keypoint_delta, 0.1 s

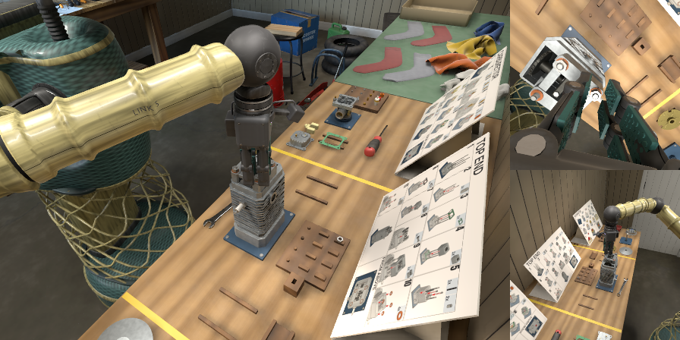R -14 419 467, 0 100 0, -12 0 -99, 21. Base. Camera 655, -3 66 75, 100 4 0

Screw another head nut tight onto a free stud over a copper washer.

R500500500499500479502500521 B500500500
